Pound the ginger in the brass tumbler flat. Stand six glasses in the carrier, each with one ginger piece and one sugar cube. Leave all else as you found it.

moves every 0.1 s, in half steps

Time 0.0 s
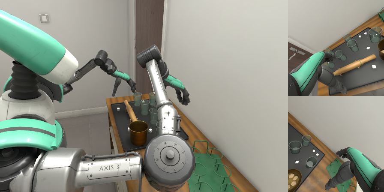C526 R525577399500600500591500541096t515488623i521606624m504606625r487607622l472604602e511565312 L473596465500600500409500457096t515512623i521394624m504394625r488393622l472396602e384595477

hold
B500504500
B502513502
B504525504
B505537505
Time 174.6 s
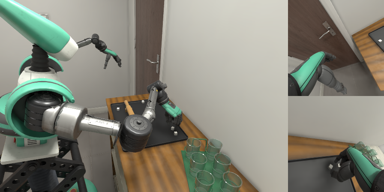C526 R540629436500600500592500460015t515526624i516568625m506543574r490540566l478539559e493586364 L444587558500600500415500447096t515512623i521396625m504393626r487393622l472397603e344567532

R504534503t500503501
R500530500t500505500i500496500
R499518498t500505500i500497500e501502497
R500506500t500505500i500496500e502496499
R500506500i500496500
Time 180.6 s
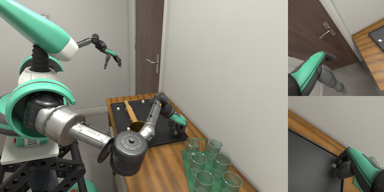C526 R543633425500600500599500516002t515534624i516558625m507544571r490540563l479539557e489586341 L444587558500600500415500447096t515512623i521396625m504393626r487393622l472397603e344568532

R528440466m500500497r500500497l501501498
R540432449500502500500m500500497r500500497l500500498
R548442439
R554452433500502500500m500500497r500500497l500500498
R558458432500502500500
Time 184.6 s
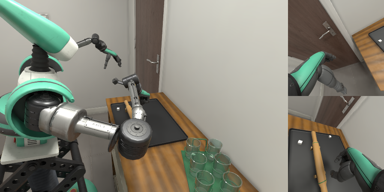C526 R492616459500600499544500590017t514525624i515569626m507544574r490540566l479539559e492583352 L444587558500600500415500447096t515512623i521396625m504393626r487393622l472397603e344567532

R416510574501472502500e507512574
R416508574503470501500
R418510573502470499500
R417514572500472500500
R423530566500474500500
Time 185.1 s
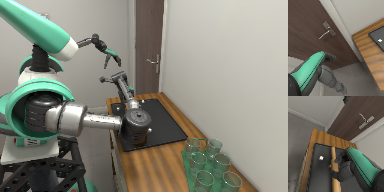C526 R470620479500600499519501598017t514525624i515569626m507544574r490540566l479539559e492586373 L444587558500600500415500447096t515512623i521396625m504393626r487393622l472397603e344567532

R435546558502476499500
R459536535503486501500
R484514512
hold
R501500497500500500500
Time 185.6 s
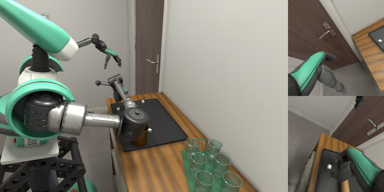C526 R463626485500600500511500599017t514525624i515569626m507544574r490540566l479539559e490590382 L444587558500600500415500447096t515512623i521396625m504393626r487393622l472397603e344567532

hold
hold
R496510502
R490524503t501502500i500497500e499504503
R490532503t500505500i500494500
R496530500i500494500
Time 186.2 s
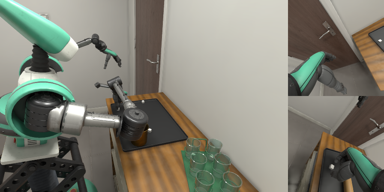C526 R462630485500600500511500599014t515527624i515566626m507543574r490540566l479539559e490591382 L444587558500600500415500447096t515512623i521396625m504393626r487393622l472397603e344568532

R500522500t500504500i500494500
Rt500504500i500494500
R502502499i501494500
R500500500t500504500i501493500
Rt500499500i500496499
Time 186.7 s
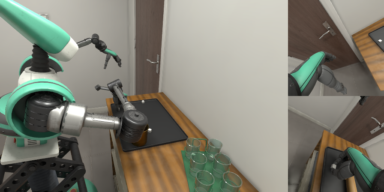C526 R462633485500600500511500599004t515532624i516558626m507543574r490540566l479539559e489592382 L444587558500600500415500447096t515512623i521396625m504393626r487393622l472397603e344568532

Rt501504499i501494498
Rt501510497i501492496m500500497r500501498l500501498
Rt502513496i502490496r500500497l501500497
R501494497t501512496m500500497l501501497
R505460491i502489497m500500497r500500497l501501498
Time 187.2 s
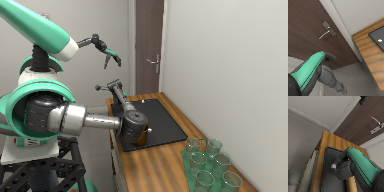C526 R462633485500600500511500599002t515533624i516556625m507544571r491540563l479539557e489592382 L444587558500600500415500447096t515512623i521396625m504393626r487393622l472397603e344568532

R514422482t501511497m500500497r500500497l500500498
R528412462500502500500m500500497l500500498
R544428440500504500500i501488495m500500497r500500497l500500498
R558454423500504500500e515476417
R565474415500504500500i502489496m500500497r499501497l500501498e507482405
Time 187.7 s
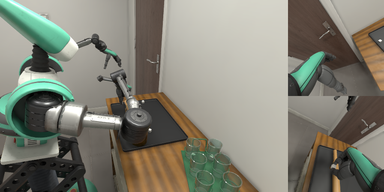C526 R471615474500600501513499599003t515533624i516556625m507544566r491540559l479540554e493585370 L444587558500600500415500447096t515512623i521396625m504393626r487393622l472397603e344568532

R568486411498504501500e500488400
R565490410498504501500
R565492410498506501500m500501498r500501499l500501499
R566492412
R566492412498504501500
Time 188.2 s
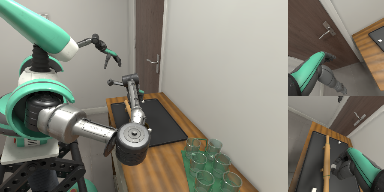C526 R488612450500600501517499599003t515533624i516556626m507545563r490541557l478542552e491582344 L444587558500600500415500447096t515512623i521396625m504393626r487393622l472397603e344568532

R566492412498504501500r500502499l500500499
R566492412498506501500
R568492411e462476427
R568490411500504500500
R566490412500506500500
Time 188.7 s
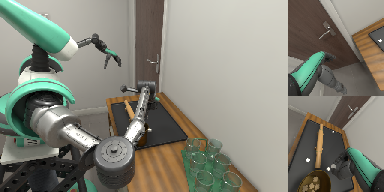C526 R506609427500600501521499598003t515533624i516556626m507545563r490543556l478542551e481577323 L444587558500600500415500447096t515512623i521396625m504393626r487393622l472397603e344567532

R564494413
R568492411497504499500
R569490413498506501500
R566492412
R566492412500504500500
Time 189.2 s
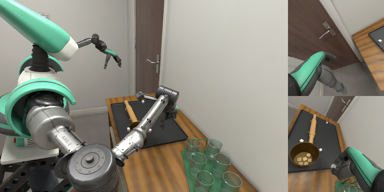C526 R524607404500600500526500597003t515533624i516556626m507545563r490543556l478542551e473574313 L444587558500600500415500447096t515512623i521396625m504393626r487393622l472397603e344567532

R566492412499506498500
R566490412
R566490412498504501500
R566494412500506500500
R567498414500506500500
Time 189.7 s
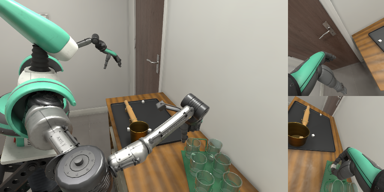C526 R540605383500600500529500596003t515533624i516556626m507545563r490543556l478542551e470572310 L444587558500600500415500447096t515512623i521396625m504393626r487393622l472397603e344567532

R561516419
R553534430498504501500t502509498i501491497
R532538456t501503499i501497499
R512530483t500499500i500501500
R502518499499500498500i500501500
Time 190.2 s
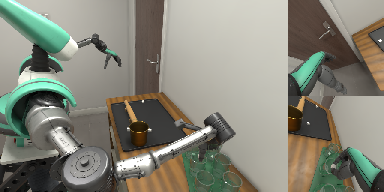C526 R553612366499600500533500595005t515532624i516558626m507545563r490543556l478542551e471574312 L444587558500600500415500447096t515512623i521396625m504393626r487393622l472397603e344567532

R499508503t500498500i500501500
Rt500498500i500502500
Rt500495500i499506500m500500501r500499501l500500501
Rt500496500i499507500m500499505r500498504l500499504
Rm500499504l501497504
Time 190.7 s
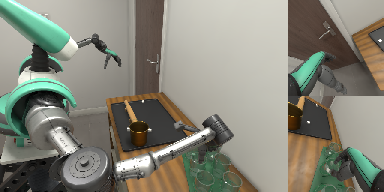C526 R553613366500600500533500594012t515527624i516563626m507544565r490542557l478541552e471574311 L444587558500600500415500447096t515512623i521396625m504393626r487393622l472397603e344567532

R498498501m500499507r500499506l501498505
R481478516500496500500t500494501i500504500m500500504l500500503
R460456537500494500500m499501504r500500504l500500503
R438456559500492500500t500497500m499500502
R425476574500490500500t500502500m500500502r500500502l501500502
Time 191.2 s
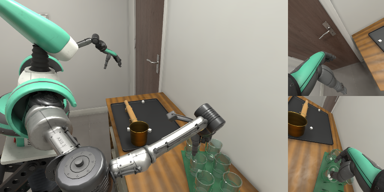C526 R545607373500600500529500596020t515522625i516569626m506544572r490541564l478539558e469572310 L444587558500600500415500447096t515512623i521396625m504393626r487393622l472397603e344567532

R421492579500488500500m500500502
R421496579500488500500m500500502r500499501
R421496579501488502500r500499501l500500501
R421494579503488501500e506496504
R421494579503488501500e511496508
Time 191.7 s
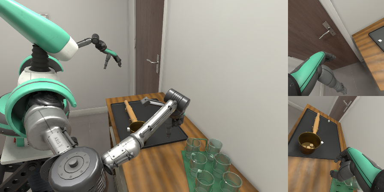C526 R526606392500600499520500598017t515525625i515569626m506544574r490540566l479539560e468571308 L444587558500600500415500447096t515512623i521396625m504393626r487393622l472397603e344567532

R420494577500488500500
R420496577500488500500
R421494579501488502500
R421494579501488502500
R421494579502488499500
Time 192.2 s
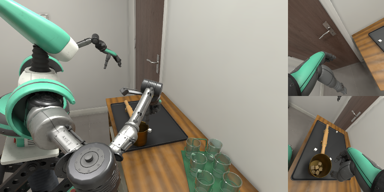C526 R503604415500600499508501600017t515525625i515569626m506544574r490540566l479539560e474573315 L444587558500600500415500447096t515512623i521396625m504393626r487393622l472397603e344568532

R421496579502488499500
R421500576501490502500
R435530563501492502500
R455568544500492500500
R476596523
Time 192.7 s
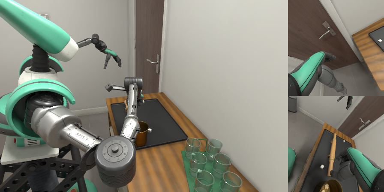C526 R485611432500600499499501600017t515525625i515569626m506544574r490540566l479539560e483579327 L444587558500600500415500447096t515512623i521396625m504393626r487393622l472397603e344568532

R490604507e490526494
R497574499
R501530497502500499500
hold
hold
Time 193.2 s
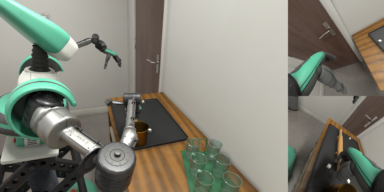C526 R484626433500600500498500600017t515525625i515569626m506544574r490540566l479539560e482583326 L444587558500600500415500447096t515512623i521396625m504393626r487393622l472397603e344567532

hold
hold
R492512502
R486524503t500504500i500496500
R488532503t500506500i500493500
R496530502t500506500
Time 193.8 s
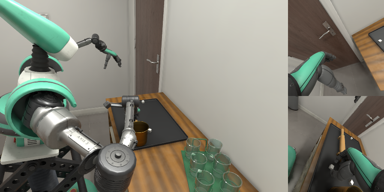C526 R482630434500600500498500600012t515528625i516566626m506544574r490540566l479539560e481585326 L444587558500600500415500447096t515512623i521396625m504393626r487393622l472397603e344567532

R500520500t500505500i500493500
R499510498t500505500i501493500
Rt500505500i501493500
Rt500502499i500496499
Rt501506498i501493497m500500499r500500499l500500499
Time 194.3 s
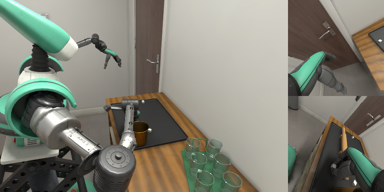C526 R482633434500600500498500600004t515533625i516558627m506544574r490540566l479539560e481586326 L444587558500600500415500447096t515512623i521396625m504393626r487393622l472397603e344567532

Rt501510496i501490496m500500497r500500497l500500497
Rt501513496i502488496l501500497
Rm500500497r500500497
R500492500m500500497r500500497l501501498
R500456500m500500497r500500497l501500498
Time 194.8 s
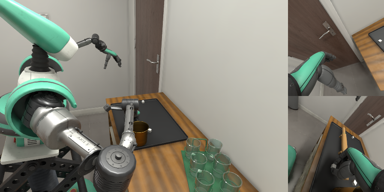C526 R482632434500600500498500600002t515534624i516557626m506544570r490540562l479540556e481586326 L444587558500600500415500447096t515512623i521396625m504393626r487393622l472397603e344567532

R503416496m500500497r500500497l500500498
R511400486500502500500m500500497r500500497l500500498
R520404472500506500500
R535420454500508500500m500500497r500501498l500501498
R550440438498510501500
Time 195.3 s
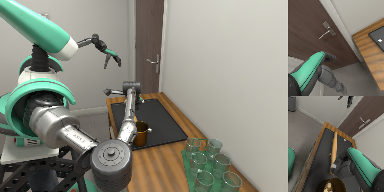C526 R486610428501600500502500600002t515534624i516557626m506544566r491540558l479540553e480578322 L444587558500600500415500447096t515512623i521396625m504393626r487393622l472397603e344567532

R559466425499512503500t502512497m500500497l500501498
R563484418501514502500m500501498r499501499
R566494417500514500500
R566498417498514501500
R564500417498512501500t502512496r500502499l500501500
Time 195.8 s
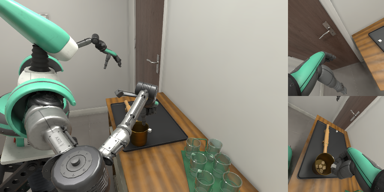C526 R503605407500600500514500599003t515534625i516557626m506545563r490541557l478541551e468571308 L444587558500600500415500447096t515512623i521396625m504393626r487393622l472397603e344567532

R566498417499512498500
R566498417499514498500
R564498417500514500500
R564498417498514501500
R566500417498514501500
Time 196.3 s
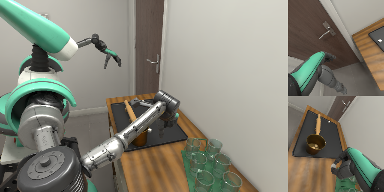C526 R520604385500600500526500597003t515534624i516557626m506545563r490543556l478542551e459566302 L444587558500600500415500447096t515512623i521396625m504393626r487393622l472397603e344567532

R566498417500514500500
R563498416500514500500
R563498416497514499500
R566500417497514499500
R566502417500514500500
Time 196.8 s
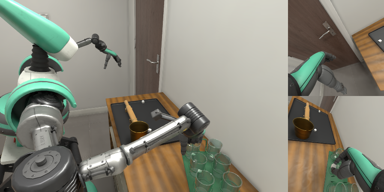C526 R538604363500600500538500593003t515534624i516557626m506545563r490543556l478542551e458565302 L444587558500600500415500447096t515512623i521396625m504393626r487393622l472397603e344567532

R565506419500512500500
R558522427499512498500
R549540436497510499500t501508498i501491497
R530540461497506499500t500503499i500497499
R509530487t500499500i500501500
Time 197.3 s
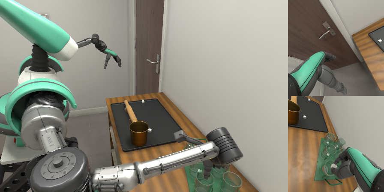C526 R552611346500600500546500589003t515533624i516558626m506545563r490543556l478542551e463569304 L444587558500600500415500447096t515512623i521396625m504393626r487393622l472397603e344567532

R500516500t500499500i500501500
R498508501t500499500i500502500
Rt500498500i500502500
Rt500495500i499507500m500500502r500499501l500499501
Rm500501504r500500503l500500503
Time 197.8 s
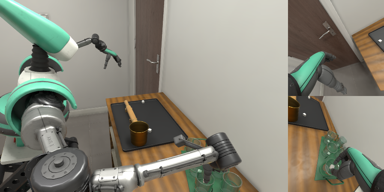C526 R552613346500600500547500589009t515530625i516562626m506545564r490543556l478542551e462569304 L444587558500600500415500447096t515512623i521396625m504393626r487393622l472397603e344567532

Rt500498500i499504500m500499505r500499504l500499504
R499496503t500501500i500500499m500498507r500498507l501498506
R491480522501500502500t500497500i500505499m500498505l501498504
R480464545502500504500m500500505r500499504l500500502
R468474571503498505500i500503500m500500502r500500502l500500501
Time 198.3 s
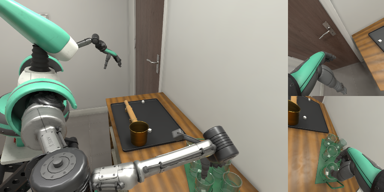C526 R550610350499600500546501589016t515526625i515569625m507543572r490540564l478540558e462568304 L444587558500600500415500447096t515512623i521396625m504393626r487393622l472397603e344567532

R459494589505498506500m500500502r500500502l500500501
R454512598504496509500
R454514598504496509500
R455514600504496509500l501499501
R454514598506498508500
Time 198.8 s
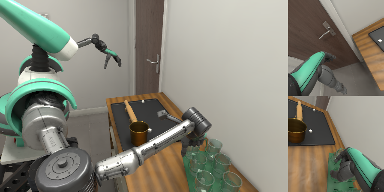C526 R538611375492600503544501590017t515525625i515569625m507543574r490540566l478540559e464570306 L444587558500600500415500447096t515512623i521396625m504393626r487393622l472397603e344567532

R454514598505498506500
R454514598504496507500
R455512600504496509500
R455512600506498508500
R454512598505498506500e532524533
